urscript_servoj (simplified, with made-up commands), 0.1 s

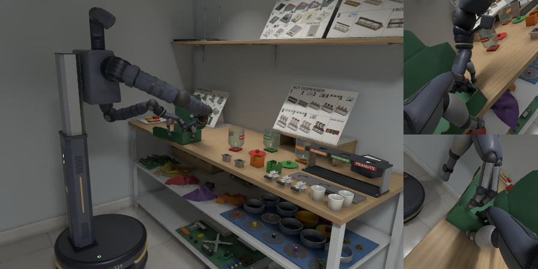R joints 61 29 -83 58 111 -61 -84, 563 -133 812, 0 0 -100, -14 99 0, 6, tips 17 53 121, 21 74 126, 4 74 125, -12 74 122, -28 81 109. L joints 17 4 -52 102 -8 -66 41, 472 -97 864, 15 -19 -97, -93 30 -21, 75, tips 15 -2 125, 21 -92 125, 4 -92 125, -12 -92 122, -27 -94 108. Torso joints 756. Base. Camera -497 -1687 1354, 57 78 -26, 81 -58 2
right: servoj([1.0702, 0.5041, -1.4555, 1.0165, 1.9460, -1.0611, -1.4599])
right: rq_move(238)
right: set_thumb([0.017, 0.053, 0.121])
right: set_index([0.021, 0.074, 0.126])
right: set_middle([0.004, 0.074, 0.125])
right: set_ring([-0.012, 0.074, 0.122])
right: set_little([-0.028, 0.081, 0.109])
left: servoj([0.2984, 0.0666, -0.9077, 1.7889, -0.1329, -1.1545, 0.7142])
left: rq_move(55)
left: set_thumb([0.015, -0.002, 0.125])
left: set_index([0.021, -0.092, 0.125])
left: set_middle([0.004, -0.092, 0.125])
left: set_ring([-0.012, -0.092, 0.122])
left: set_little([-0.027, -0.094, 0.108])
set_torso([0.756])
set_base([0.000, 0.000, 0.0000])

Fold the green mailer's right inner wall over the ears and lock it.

right: servoj([1.0684, 0.4968, -1.4547, 1.0015, 1.9478, -1.0638, -1.4673])
right: rq_move(255)
right: set_thumb([0.017, 0.057, 0.119])
right: set_index([0.021, 0.071, 0.125])
right: set_middle([0.004, 0.073, 0.124])
right: set_ring([-0.012, 0.073, 0.122])
left: servoj([0.2780, 0.0540, -0.9126, 1.7488, -0.1728, -1.1212, 0.7434])
left: set_thumb([0.015, -0.001, 0.125])
set_base([0.000, 0.000, -0.0002])
